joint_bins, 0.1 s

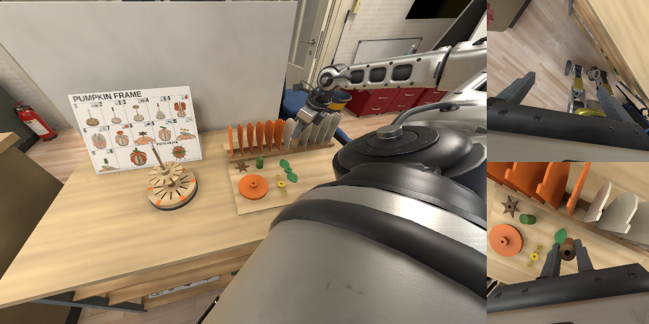R joints 56 115 -75 106 -78 56 -12, 282 -562 157, 26 0 -97, 3 -100 1, 25. L joints 108 71 -78 134 -65 106 -112, 280 250 302, 0 0 -100, 0 -100 0, 110. Torso joints 449. Base. Head -48 45. Camera 95 -60 504, 47 -52 -71, -74 -67 0

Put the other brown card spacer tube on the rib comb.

128 120 140 136 125 139 133 0 128 128 128 128 128 128 128 255 128 128 128 128 128 128
